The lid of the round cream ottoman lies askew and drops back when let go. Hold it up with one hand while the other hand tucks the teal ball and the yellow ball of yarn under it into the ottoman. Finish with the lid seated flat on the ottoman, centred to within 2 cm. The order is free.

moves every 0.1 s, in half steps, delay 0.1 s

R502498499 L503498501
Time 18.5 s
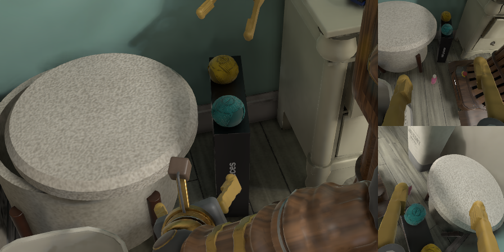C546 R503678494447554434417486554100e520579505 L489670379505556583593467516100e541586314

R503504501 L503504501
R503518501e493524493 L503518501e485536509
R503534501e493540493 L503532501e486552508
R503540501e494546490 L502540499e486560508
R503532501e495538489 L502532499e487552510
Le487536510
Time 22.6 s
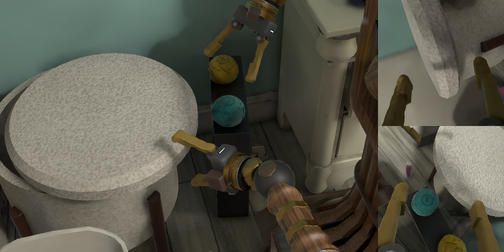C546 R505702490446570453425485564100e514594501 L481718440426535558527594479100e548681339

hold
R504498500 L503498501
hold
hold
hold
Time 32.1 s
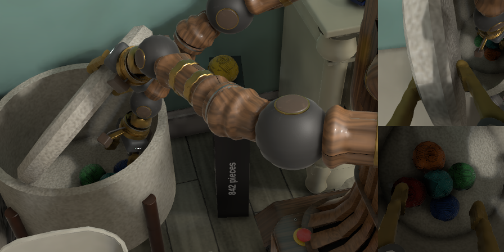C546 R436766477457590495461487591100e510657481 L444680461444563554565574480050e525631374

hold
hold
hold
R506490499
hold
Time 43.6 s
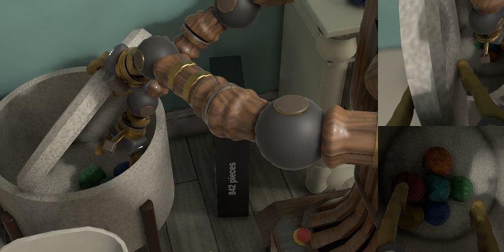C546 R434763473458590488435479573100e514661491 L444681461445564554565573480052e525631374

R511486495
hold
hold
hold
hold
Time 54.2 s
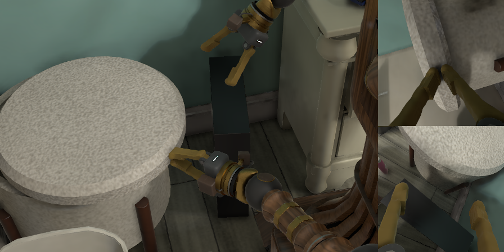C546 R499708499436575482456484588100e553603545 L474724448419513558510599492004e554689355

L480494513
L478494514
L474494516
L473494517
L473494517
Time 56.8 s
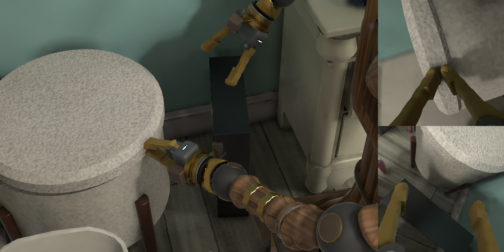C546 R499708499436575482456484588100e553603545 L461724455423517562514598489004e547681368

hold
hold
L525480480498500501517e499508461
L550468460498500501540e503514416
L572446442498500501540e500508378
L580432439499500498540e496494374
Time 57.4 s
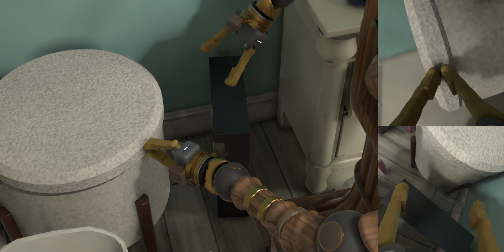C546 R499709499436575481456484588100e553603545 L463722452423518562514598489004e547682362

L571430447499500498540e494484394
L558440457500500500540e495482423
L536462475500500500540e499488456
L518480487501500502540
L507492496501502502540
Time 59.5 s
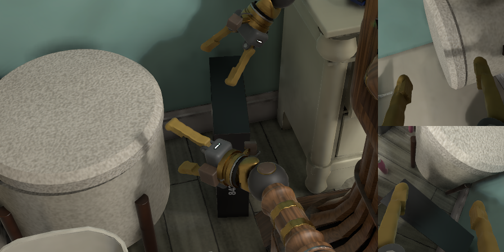C546 R499709499436575481456484588100e553603545 L477710441423518561514598488100e546679340

hold
hold
hold
hold
hold
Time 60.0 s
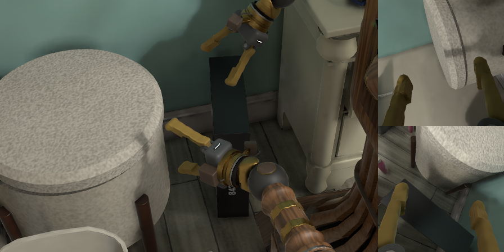C546 R499709499436575482456484588100e553603545 L477710441423518561514598488100e546679340

done
